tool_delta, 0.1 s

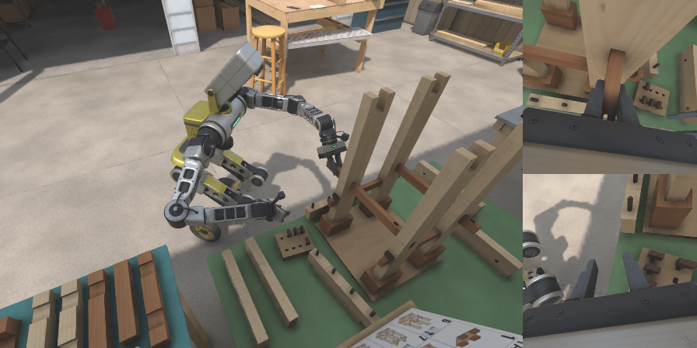R 89 919 693, 51 68 52, 73 -2 -68, 39. L 312 755 768, 29 74 -61, -90 0 -43, 19. Base. Camera 1077, -1 71 71, 100 1 0

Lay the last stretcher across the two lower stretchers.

R500500500 L504500502499500501481 B500500500
